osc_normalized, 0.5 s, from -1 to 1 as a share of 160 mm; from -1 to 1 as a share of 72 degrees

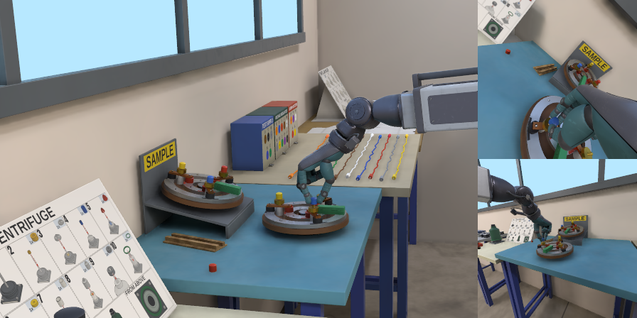R 632 -132 942, 2 1 -100, 100 0 2, 8, tips 15 36 121, 23 60 122, 6 57 122, -8 29 64, -17 31 56. Base. Camera 369 1379 1369, 28 -94 -21, -96 -27 -4

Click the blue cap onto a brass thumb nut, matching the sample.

[0.002, 0.001, -0.027, 0.000, 0.000, 0.000, 1.00, 0.000, 0.000, 0.000, 0.000, 0.000, 0.000, 0.000, 0.000, 0.000, 0.000, 0.000, 0.000, 0.000, 0.000, 0.000, 0.000, 0.000, 0.000]
